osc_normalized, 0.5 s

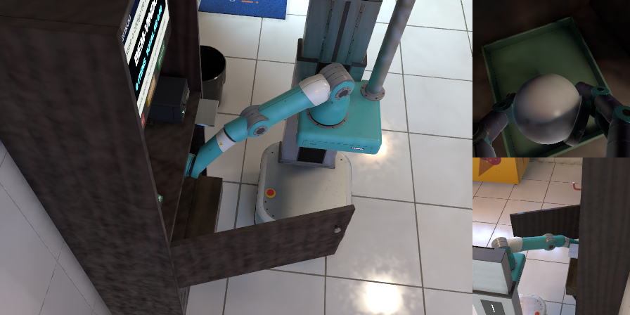R 255 -578 626, -28 -58 -76, -90 43 1, 55, tips 0 -37 122, 10 29 123, -10 36 123. Camera 1223 -217 2234, -55 -5 -83, -12 99 2

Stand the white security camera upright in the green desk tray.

[-0.003, 0.010, -0.066, 0.013, -0.022, 0.000, 0.25, 0.000, 0.000, 0.000, 0.000, 0.000, 0.000, 0.000, 0.000, 0.000]
